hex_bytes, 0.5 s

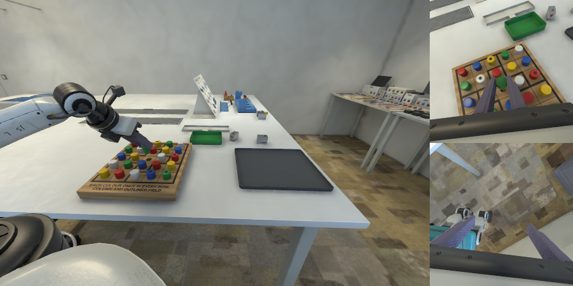R 422 101 -146, 0 100 0, 71 0 -70, 128. L -257 277 515, 20 76 61, 95 0 -31, 26. Base. Head 45 28. Camera 375, 0 46 89, 100 0 0

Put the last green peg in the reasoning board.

80080080080080080000071B7FE900800800800DDD800800800800800
